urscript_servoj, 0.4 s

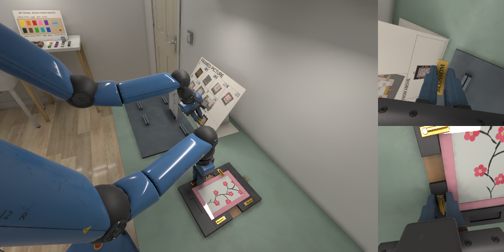R joints -6 14 77 0 -91 18, 520 -167 32, 0 0 -100, -21 -98 0, 19. L joints -18 33 62 0 -70 98, 692 22 133, 40 -12 -91, -90 13 -42, 17. Torso joints 827. Base. Camera 215 -399 624, 54 54 -65, 74 -67 5
servoj([-0.1089, 0.2461, 1.3375, 0.0030, -1.5823, 0.3205]) # right
rq_move(203) # right
servoj([-0.3073, 0.5733, 1.0783, -0.0038, -1.2156, 1.7186]) # left
rq_move(210) # left
set_torso([0.827])
set_base([0.000, 0.000, 0.0000])

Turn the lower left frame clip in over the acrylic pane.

servoj([-0.1104, 0.2457, 1.3365, 0.0032, -1.5815, 0.2869]) # right
rq_move(255) # right
rq_move(255) # left
set_base([0.000, 0.000, 0.0002])
